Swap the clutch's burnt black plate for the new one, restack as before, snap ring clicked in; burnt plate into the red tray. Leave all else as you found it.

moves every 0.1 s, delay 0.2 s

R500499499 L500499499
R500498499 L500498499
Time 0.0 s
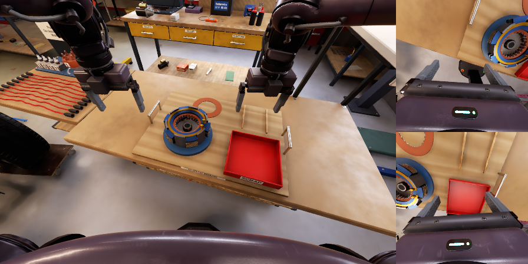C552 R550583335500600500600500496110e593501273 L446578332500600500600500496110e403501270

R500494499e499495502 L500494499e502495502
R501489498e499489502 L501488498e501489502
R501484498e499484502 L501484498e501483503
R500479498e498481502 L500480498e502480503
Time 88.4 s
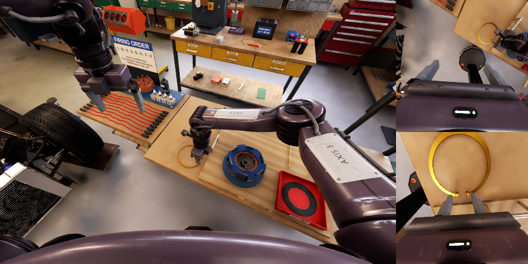C552 R506671339500600499546501589045e562565305 L446578331500600500600500496110e403501269

R501503499500501500460
R501501499500500500460e495498501
hold
R500498499500500500466
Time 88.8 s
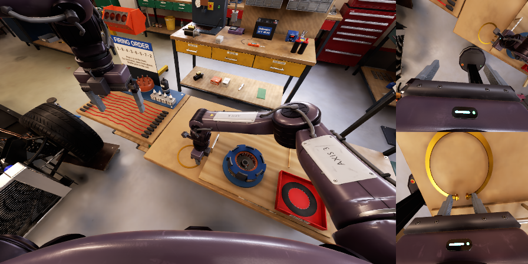C552 R506673339500600499546500589041e561568305 L446578331500600500600500496110e403501269

hold
R501499499
hold
hold
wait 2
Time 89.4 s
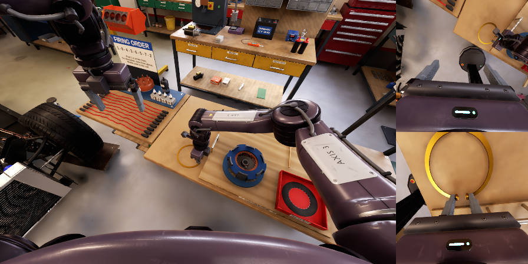C552 R506673339500600499546500589033e561566305 L446578331500600500600500496110e403501269

R501492498
R501484498
R501471499
R502459498
R508452497
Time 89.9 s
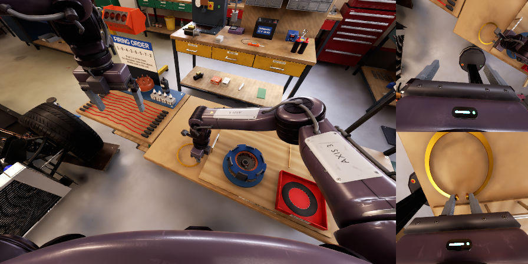C552 R506668339501600500546500589033e562564305 L446578331500600500600500496110e403501269

R515452495e520470499
R529461492500499500500e529465495
R541474488e537473491
R549486485e544486487
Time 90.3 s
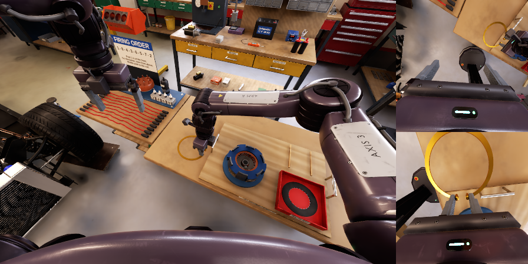C552 R511648338500600500546500589033e570553306 L446578331500600500600500496110e403501269

R552493485500499500500e544493484
R553497485e544495480
R553497485500499500500e541495477
R553498485
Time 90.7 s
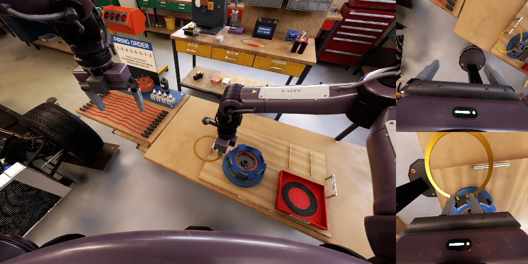C552 R532642332500600500545500589033e589544300 L446577331500600500600500496110e403501269

R552498485499499500500
R551499485
R549500486500499500500
R542502488
